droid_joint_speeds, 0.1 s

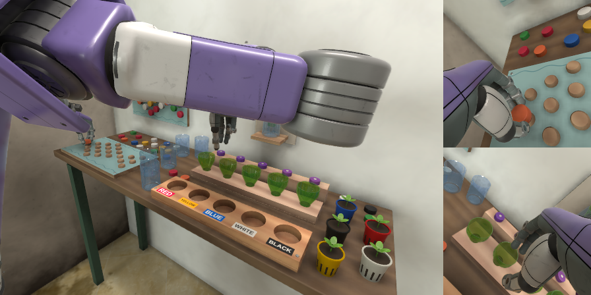R joints 68 81 -47 137 -129 71 -122, 429 -270 966, 0 0 -100, 100 -1 0, 41, tips 15 19 124, 24 75 125, 6 75 125, -10 40 66. L joints 85 72 -79 106 40 -54 66, 520 357 851, 0 0 -100, -97 -26 0, 23, tips 15 -27 124, 24 -65 125, 6 -66 125, -10 -44 56. Torso joints 429. Base. Camera -156 -465 1189, 89 29 -36, 32 -95 4

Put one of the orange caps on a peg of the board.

[0.00, 0.00, 0.00, -0.01, 0.00, 0.00, 0.00, 0.58, 0.000, 0.000, 0.000, 0.000, 0.000, 0.000, 0.000, 0.000, 0.000, 0.000, 0.000, 0.000, -0.10, -0.05, -0.02, -0.09, -0.10, 0.10, 0.05, 0.91, 0.000, 0.000, 0.000, 0.000, 0.000, 0.000, 0.000, 0.000, 0.000, 0.000, 0.000, 0.000, 0.000, 0.000, 0.000, 0.00]
